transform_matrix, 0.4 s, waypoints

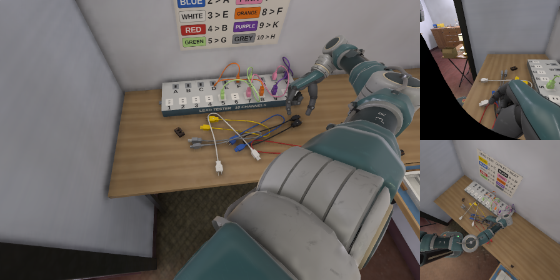R 199 -583 179, -45 48 -76, 71 70 2, 31, tips 15 15 124, 15 79 125, 6 43 74, -10 40 66, -22 39 59. Base. Head -45 57. Camera 100 -57 692, 38 -38 -84, -71 -71 0
matrix: -0.544 0.711 -0.446 0.199 0.527 0.703 0.478 -0.583 0.653 0.025 -0.757 0.179; gripper: 0.031; thumb: 0.015 0.015 0.124; index: 0.015 0.079 0.125; middle: 0.006 0.043 0.074; ring: -0.010 0.040 0.066; little: -0.022 0.039 0.059
base: 0.000 0.000 0.000
head: -0.783 1.001

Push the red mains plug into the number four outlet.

matrix: -0.731 0.330 -0.597 0.153 0.241 0.944 0.227 -0.566 0.638 0.022 -0.770 0.133; little: -0.021 0.039 0.059
